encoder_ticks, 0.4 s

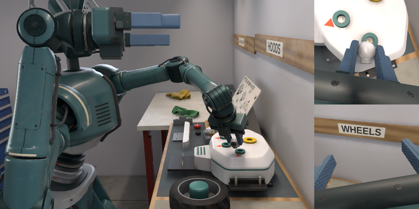R joints 41 68 34 122 -98 84 2, 374 -399 545, 97 22 -7, 23 -94 25, 110. L joints 102 -2 -106 70 -99 102 128, 536 33 179, 27 50 -82, 87 -50 -2, 28. Torso joints 425. Base. Camera 424 -925 550, -14 96 -24, 99 13 -7
2517,2822,2435,3438,934,3002,2071,110,3209,2022,843,2840,918,3209,3505,28,425,0,0,2048

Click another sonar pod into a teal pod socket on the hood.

2517,2821,2436,3438,934,3002,2071,110,3200,2012,843,2827,914,3202,3507,0,425,0,0,2048
